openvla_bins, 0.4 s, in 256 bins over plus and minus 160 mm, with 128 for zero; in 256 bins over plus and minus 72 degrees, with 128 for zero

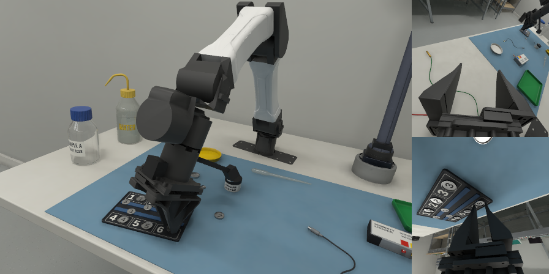R -60 152 445, -37 93 8, 68 33 -66, 20. L 632 195 262, -92 39 -7, -30 -55 78, 75. Camera 332, 8 -92 -37

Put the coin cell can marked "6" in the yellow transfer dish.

120 77 157 125 119 126 63 128 128 128 128 128 128 255
